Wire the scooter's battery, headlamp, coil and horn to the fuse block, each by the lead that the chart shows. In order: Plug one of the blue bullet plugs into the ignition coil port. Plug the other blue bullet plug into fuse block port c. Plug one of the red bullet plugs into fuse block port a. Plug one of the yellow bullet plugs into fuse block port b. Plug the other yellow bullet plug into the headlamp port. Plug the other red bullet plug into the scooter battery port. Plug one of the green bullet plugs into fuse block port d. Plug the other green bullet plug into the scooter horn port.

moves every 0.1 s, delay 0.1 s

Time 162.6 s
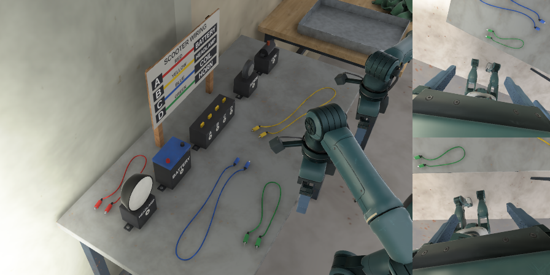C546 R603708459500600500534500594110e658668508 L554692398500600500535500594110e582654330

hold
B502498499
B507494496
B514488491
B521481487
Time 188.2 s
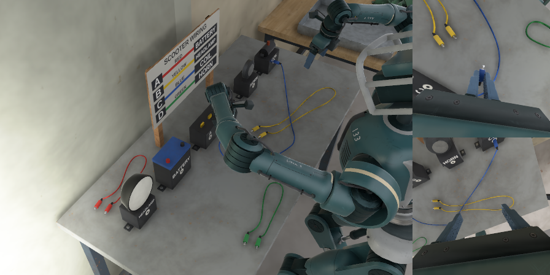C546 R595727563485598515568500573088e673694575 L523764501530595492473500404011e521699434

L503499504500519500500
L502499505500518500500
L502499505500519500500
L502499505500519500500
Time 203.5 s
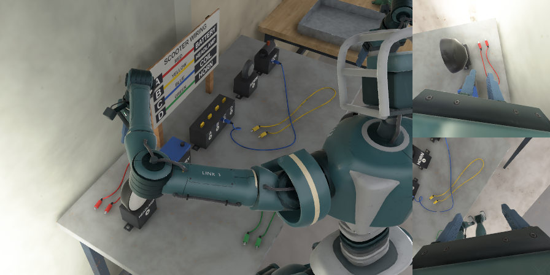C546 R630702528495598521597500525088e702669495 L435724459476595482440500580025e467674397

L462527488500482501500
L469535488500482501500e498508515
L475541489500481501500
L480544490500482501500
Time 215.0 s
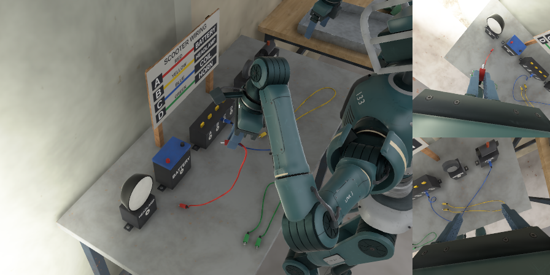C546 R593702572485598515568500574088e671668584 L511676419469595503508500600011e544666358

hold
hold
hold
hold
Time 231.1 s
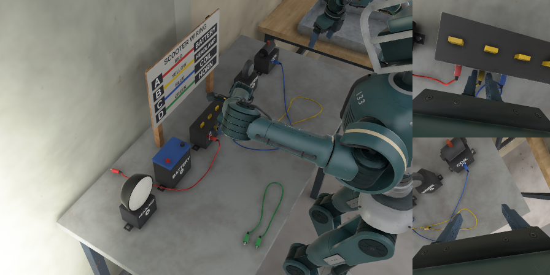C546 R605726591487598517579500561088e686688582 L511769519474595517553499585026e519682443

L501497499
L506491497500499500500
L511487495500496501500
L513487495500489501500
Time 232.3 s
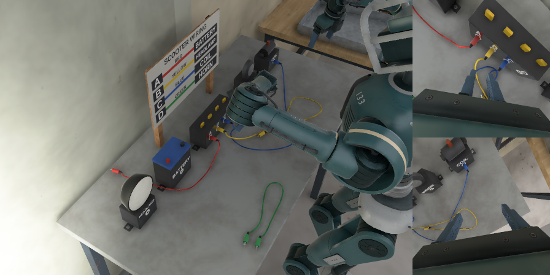C546 R605727591487598517579500561088e686688582 L527759514465594501504500600025e524674451

L519502498500483501500
L518503499500482502500
L517505499499483502500
L518507499499483501500e510505517
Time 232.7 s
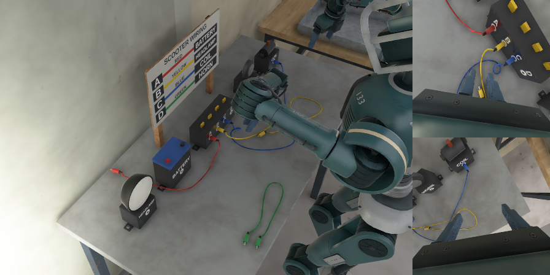C546 R605726591487598517579500561088e686688582 L535760514463593492477499597025e527676458

L517509499500482501500e510505516
L514511499499483501500
L512513499499483501500
L509514499499484501500
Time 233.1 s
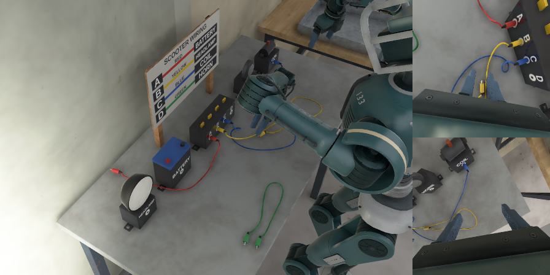C546 R605726591487598517579500561088e686688582 L541764513465592481452500588025e532679465

L506514500500487501500
L503513500500493500500
L501511500
L501506500500500500500
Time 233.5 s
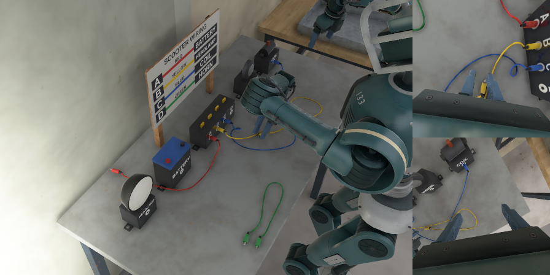C546 R605726591487598517579500561088e686688582 L544770513468591475438500579025e533684467

hold
hold
hold
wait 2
L499501499
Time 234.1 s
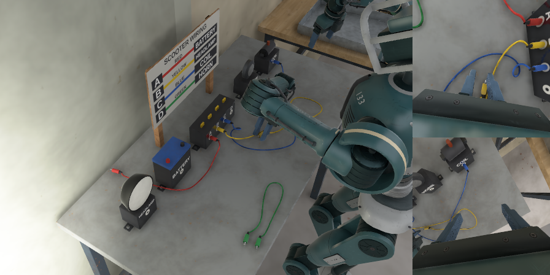C546 R605726591487598517579500561088e686688582 L544771513468591475438500579025e533684467

L498503498
L498505498
L498505498
L498505499
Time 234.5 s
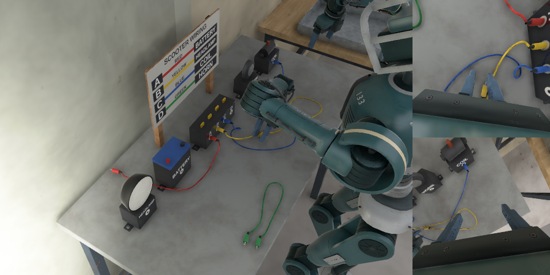C546 R605727591487598517579500561088e686688582 L543773512468591475438500579025e533685467

L499505499
L500505499
L500505500
L500505500
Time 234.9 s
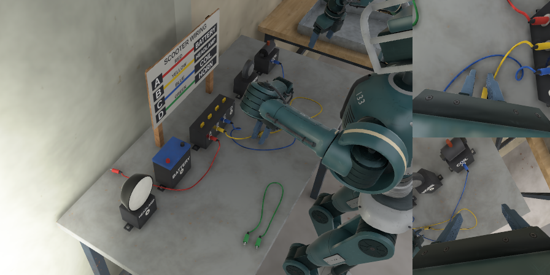C546 R605726591487598517579500561088e686688582 L543775512468591475438500579025e533687467

L500505500
L500505500
L500505500
L500505500
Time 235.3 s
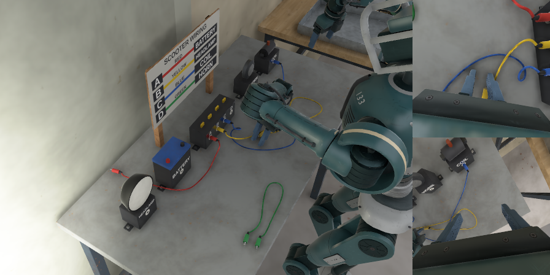C546 R605726591487598517579500561088e686688582 L543777512468591475438500579026e533688468

L500500500
hold
hold
hold
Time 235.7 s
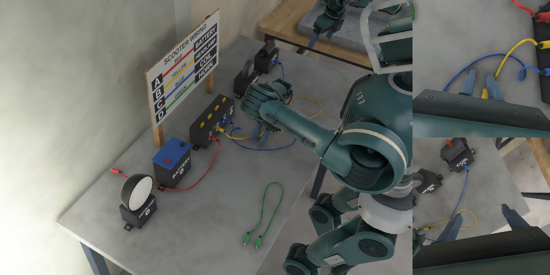C546 R605727591487598517579500561088e686688582 L543777512468591475438500579025e533688467

hold
hold
L494499507
L490499514
L498500514
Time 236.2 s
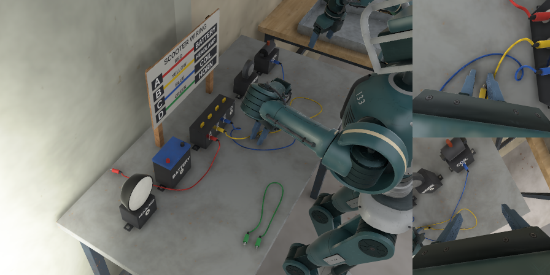C546 R605726591487598517579500561088e686688582 L540777515468591475438500579025e534689468

L508500511
L512499510
L512499509
L513500510e507507508
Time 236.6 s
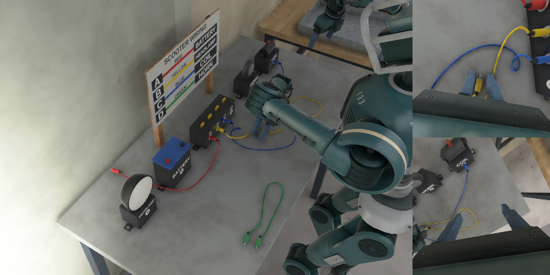C546 R605726591487598517579500561088e686688582 L545777519468591475438500579025e538690472

L511501509e505512504
L507501505e503510503
hold
L500501500
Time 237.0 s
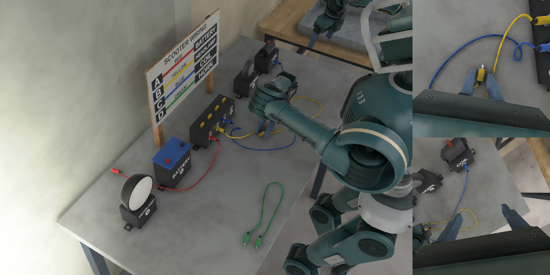C546 R605727591487598517579500561088e686688582 L548777522468591475438500579025e539694474

hold
hold
L500500500500500500474
hold
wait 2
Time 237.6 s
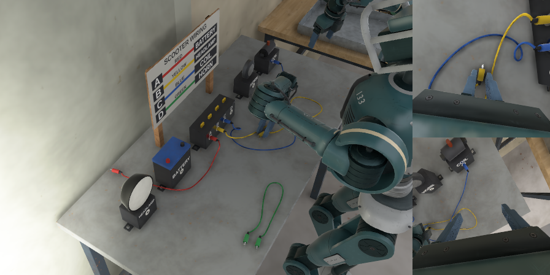C546 R605726591487598517579500561088e686688582 L548777522468591475438500579013e539694474

hold
hold
L500498500
L499490498500501500500
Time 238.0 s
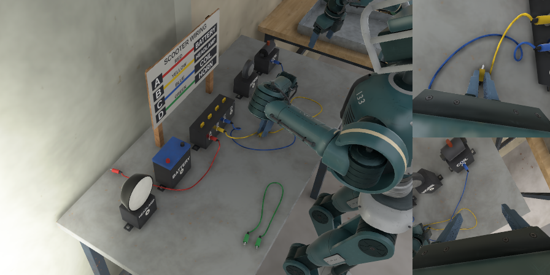C546 R605726591487598517579500561088e686688582 L548777522468591475438500579011e539694474

L496481495500502500500
L487474484500507500500
L478470472500512500500
L472477464500514500500
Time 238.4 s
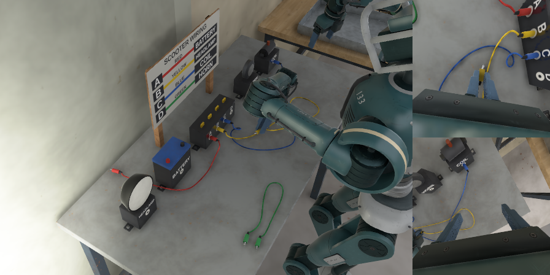C546 R605727591487598516579500561088e686688582 L542766515465591479447499585011e531684465

L469486460499514500500
L467494457499514500500
L466499456499515500500
L467501457499514500500
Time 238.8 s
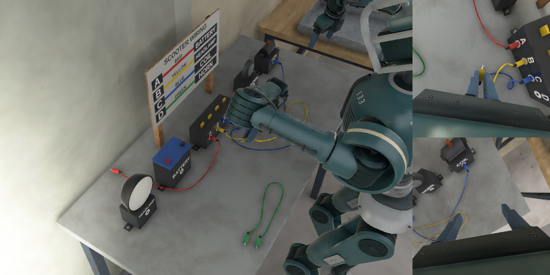C546 R605727591487598516579500561088e686688582 L528763496461591487468500595011e520676444

L467501458500514500500
L468501458500514500500
L467502457499514500500e493500438
L467502458499514500500e497513433
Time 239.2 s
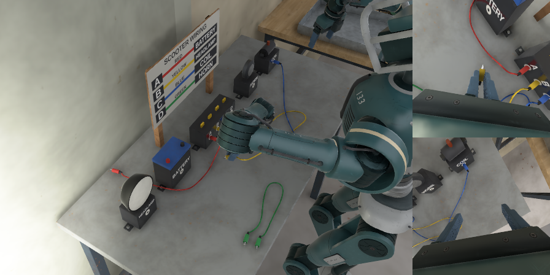C546 R605727591487598516579500561088e686688582 L513763478459591496490500599011e515675419

L468502458500514500500e503519429
L467502457500514500500e510520429
L467502458500514500500e517521433
L467502458500514500500e522517442
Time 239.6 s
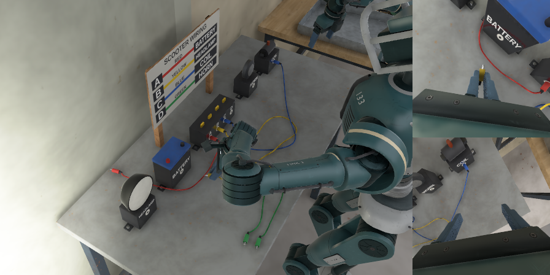C546 R605726591487598517579500561088e686688582 L498764460460592505511499599011e518683388

L466501456499515501500
L467501457500515501500
L467502459500514500500e525512463
L465503460499514500500e521510474
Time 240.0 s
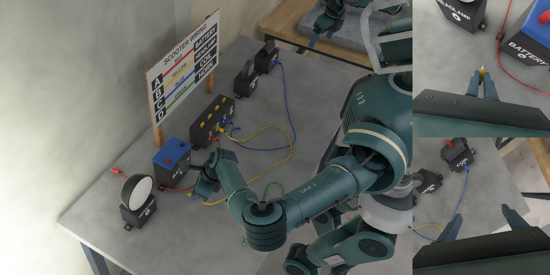C546 R605726591487598517579500561088e686688582 L483765441462591514533499594011e529688368

L463504463499514500500
L461506474500514501500
L462508484500512501500
L471508495499508501500
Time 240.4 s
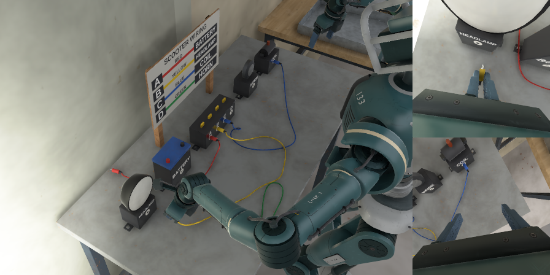C546 R605726591487598517579500561088e686688582 L466767429465591521551500586011e531690365

L482506502
L493503503500501500500
hold
L500500500
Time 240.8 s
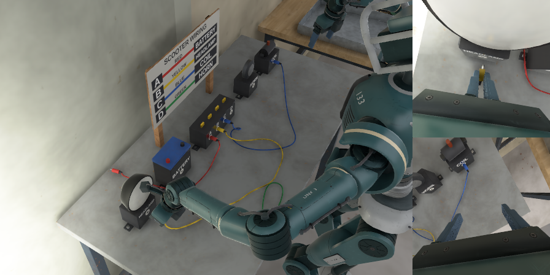C546 R605726591487598517579500561088e686688582 L461769429466591522554500584011e529690368

hold
L499500500
L496499499
L493499499
L493500501
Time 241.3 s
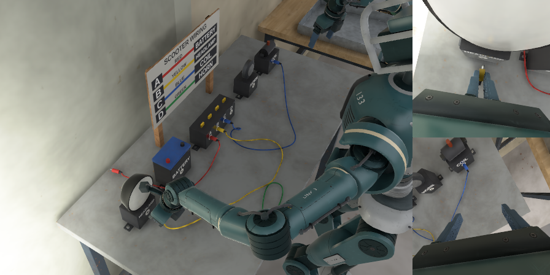C546 R605726591487598517579500561088e686688582 L460769429466591522554500584011e528690369

L493500503
L494500503
L495499503
L494499504
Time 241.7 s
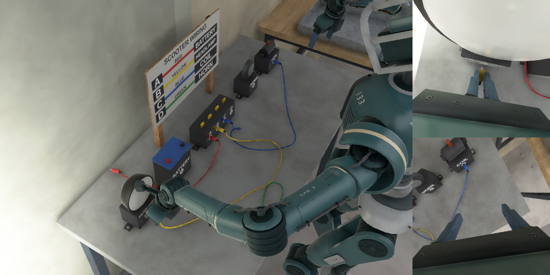C546 R605726591487598517579500561088e686688582 L457769430466591522554500584011e527690371

L493500504
L492500505
L491500505
L490500506
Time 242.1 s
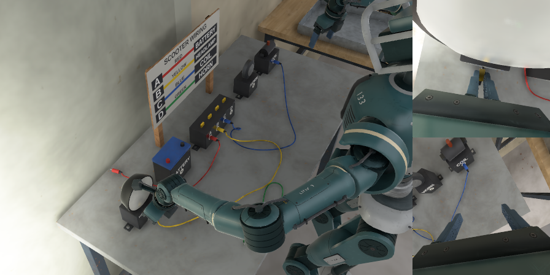C546 R606726591487598517579500561088e686688582 L456769431467592521554500584011e525690373

L489500506
L491500505
hold
hold
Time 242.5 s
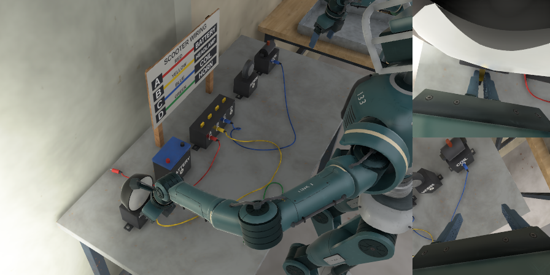C546 R606726591487598517579500561088e686688582 L455769432468592521554500584011e525690375

L496500502
L501500499
L502500499
hold
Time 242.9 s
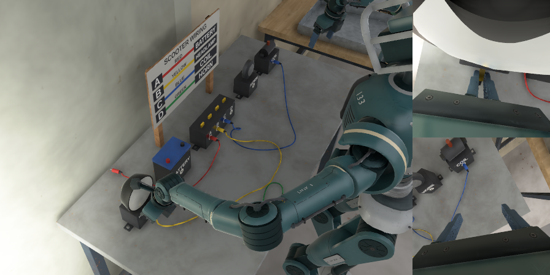C546 R605727591487598517579500561088e686688582 L455769432466591522554500584011e525690373

hold
L501499500500501499514
hold
L501500500500500500500
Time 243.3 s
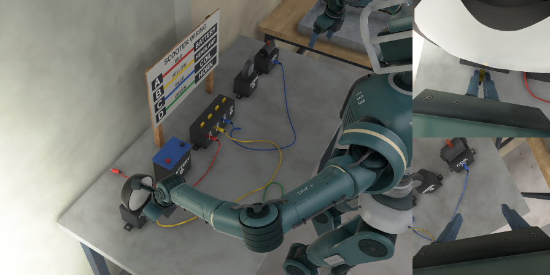C546 R605726591487598517579500561088e686688582 L455769432466592522554500584016e526690373

hold
L502497498
L506490496
L511480493499497499500e509491489
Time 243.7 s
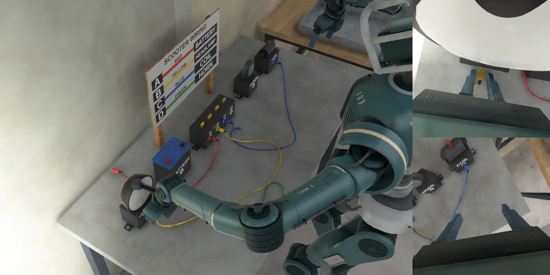C546 R605727591487598517579500561088e686688582 L456768431466591522554500584025e527690371

L516469490498491497500
L520463488497488495500
L521462488497487494500
L520462488498487494500
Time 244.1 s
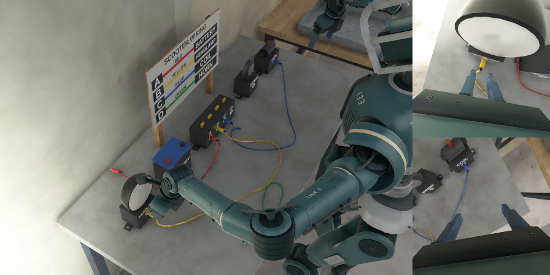C546 R605727591487598517579500561088e686688582 L464754426468594515542500591025e532686364

L520463488498487494500
L520463488498488494500
L519465489498488495500
L514473491499491496500
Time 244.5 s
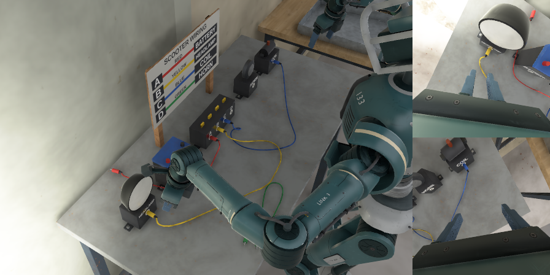C546 R605726591487598517579500561088e686688582 L472737421474596507524500597025e536685360

L509482494
L505491497
L502496499
hold
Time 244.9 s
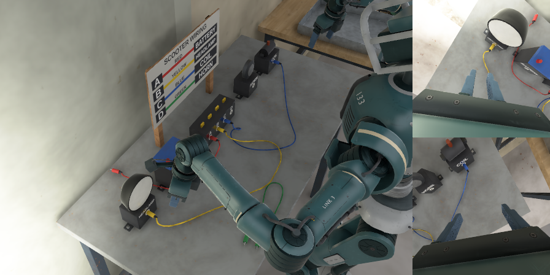C546 R605726591487598517579500561088e686688582 L476730419476597505519500598025e537685359

hold
B500500499
B500501492
B500504479
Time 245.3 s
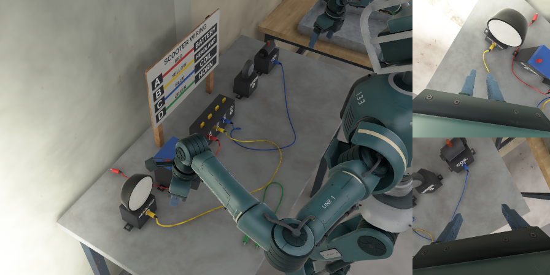C546 R607726591487598517580500560088e687688581 L475730420476597505520500598025e536685360

B500507465
B500509452
B500511441
B500512434
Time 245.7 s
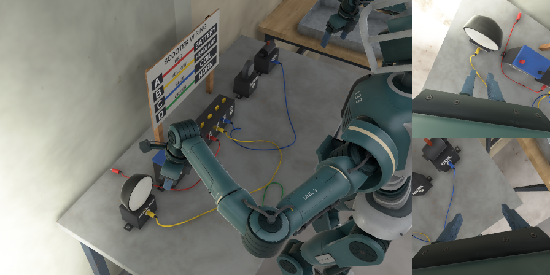C546 R623726590490598518587500549088e702688569 L470730439477597508533500594025e522685371

B501512430
B501512430
B500512432
B500512437
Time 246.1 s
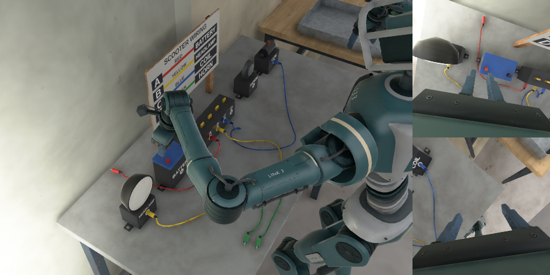C546 R649727585494598520596500529088e721688547 L466730470479597513553500585025e502685392

B500510447
B500507459
B500505473
B500503486
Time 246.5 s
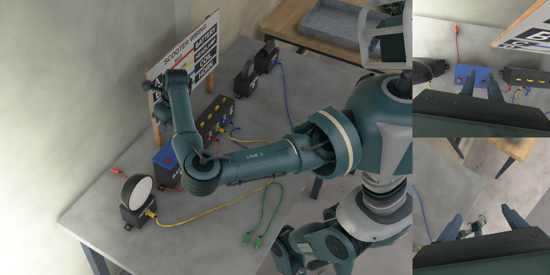C546 R664727578496598521599500516088e730688532 L467730488481597515563500577025e493685407

hold
hold
hold
hold
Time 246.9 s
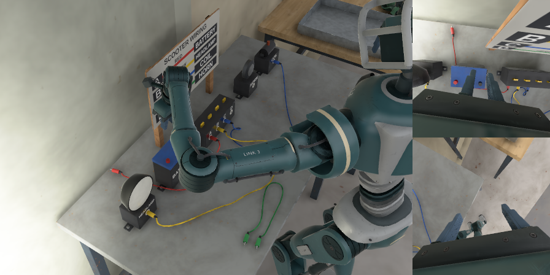C546 R664727578497598521599500515088e730688531 L467730489481597516564500577025e492685407

hold
L493502493
L485505485500499500500
L474509475500495500500
L464512469499492499500
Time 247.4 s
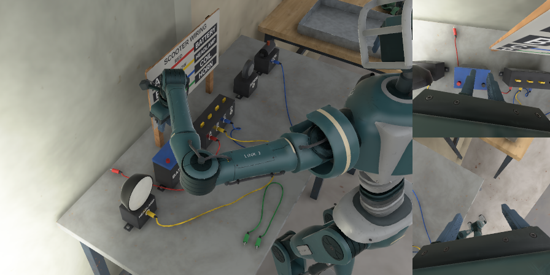C546 R664727578497598521599500515088e730688531 L463732485481597515563500578025e494687404

L457516469499491499500
L455518476499491499500
L454522487499490500500
L454525498500490500500
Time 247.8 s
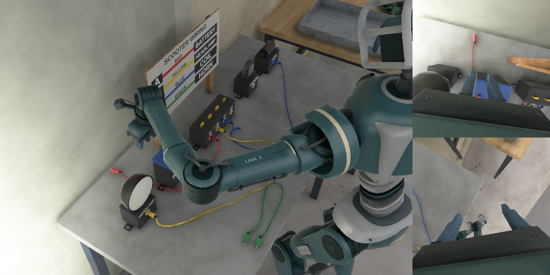C546 R664726578497598521599500515088e730688531 L443739473481598512551500586025e493688405

L458529509500491500500
L463535515499491500500e489495547
L472542515499492500500
L480545511500494500500
